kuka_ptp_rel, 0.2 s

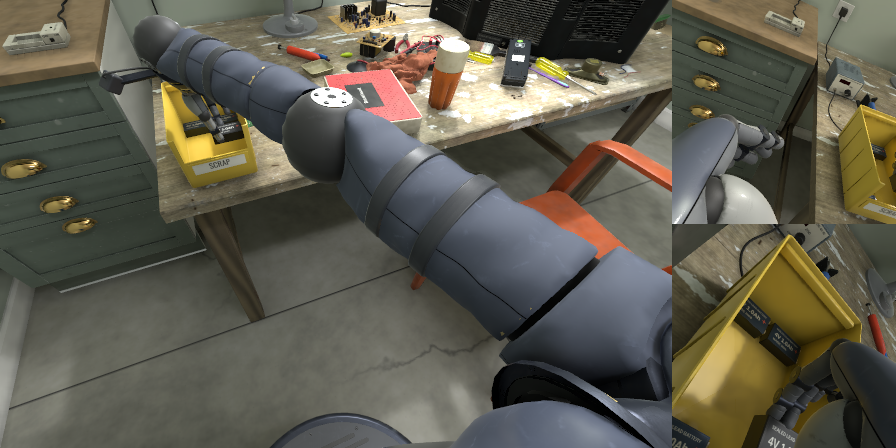R joints 90 -15 -83 17 -126 70 -144, 752 -5 94, -5 -20 -98, 100 -5 -4, 28, tips 14 8 125, 21 51 123, 7 51 122, -12 90 122, -28 92 108. L joints 31 40 10 119 61 -87 69, 543 283 227, 31 -77 -57, -91 -42 8, 96, tips 15 12 123, 21 -106 124, 4 -106 125, -13 -107 122, -28 -104 102. Torso joints 532. Camera 121 -27 487, 58 -23 -78, -36 -93 0

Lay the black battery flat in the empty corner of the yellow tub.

R: PTP_REL {A1 -2.18, A2 0.12, A3 -1.16, A4 0.30, A5 -0.63, A6 -1.51, A7 1.09}
R: GRIP(13.9)
